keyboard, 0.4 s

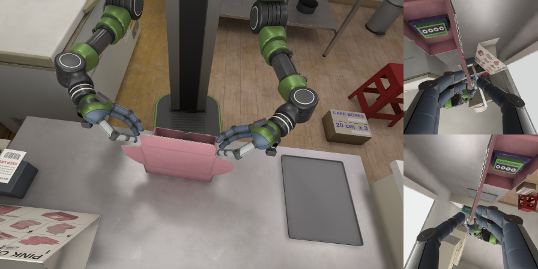R -141 557 331, 80 51 -31, 13 37 92, 20, tips 0 -19 145, 12 18 146, -12 18 146. L 103 556 300, -86 50 -10, -11 -37 -92, 20, tips 0 19 146, 12 -19 147, -12 -18 147. Base. Camera 1624, 7 85 52, 100 -8 0

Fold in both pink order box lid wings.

R> d21 f6 s1 k12 q7 j5 x1 L> a22 f6 w4 k12 e8 l1
